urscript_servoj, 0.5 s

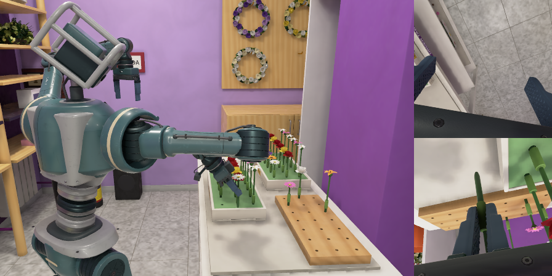R joints 95 69 -116 133 44 -95 123, 388 -364 158, 36 -51 -78, 81 58 -1, 10. L joints 140 39 -104 100 131 -102 60, 374 164 465, 0 0 -100, 0 100 0, 110. Torso joints 492. Base. Camera -521 -837 639, 80 54 -26, 55 -83 0
servoj([1.6641, 1.2029, -2.0242, 2.3242, 0.7740, -1.6516, 2.1535]) # right
rq_move(233) # right
servoj([2.4460, 0.6808, -1.8185, 1.7428, 2.2840, -1.7772, 1.0522]) # left
rq_move(0) # left
set_torso([0.492])
set_base([0.000, 0.000, 0.0000])

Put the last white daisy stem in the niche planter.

servoj([1.5989, 0.8421, -1.9498, 2.1721, 0.8954, -1.7362, 2.3356]) # right
rq_move(255) # right
servoj([2.4456, 0.6808, -1.8185, 1.7437, 2.2844, -1.7762, 1.0528]) # left
set_base([0.000, 0.000, -0.0002])
